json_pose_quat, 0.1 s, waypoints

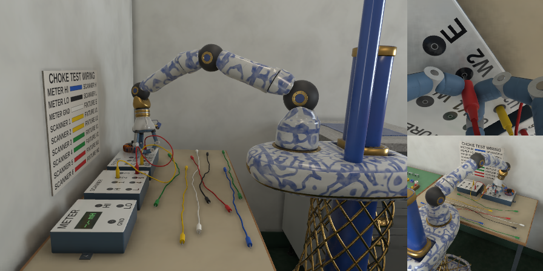R 598 -177 872, -10 24 -96, -42 87 26, 6, tips 0 -20 132, 7 3 131, -5 3 130. Base. Camera 413 1010 1210, -3 -98 -21, -100 3 3
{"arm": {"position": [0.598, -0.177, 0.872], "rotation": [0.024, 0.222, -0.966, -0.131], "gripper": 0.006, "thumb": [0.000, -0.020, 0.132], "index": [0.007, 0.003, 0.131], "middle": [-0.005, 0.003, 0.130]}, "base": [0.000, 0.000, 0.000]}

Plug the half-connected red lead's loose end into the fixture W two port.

{"arm": {"position": [0.598, -0.176, 0.866], "rotation": [0.019, 0.218, -0.967, -0.131], "gripper": 0.000, "thumb": [0.000, -0.014, 0.128], "index": [-0.001, -0.002, 0.123], "middle": [0.000, 0.001, 0.127]}}
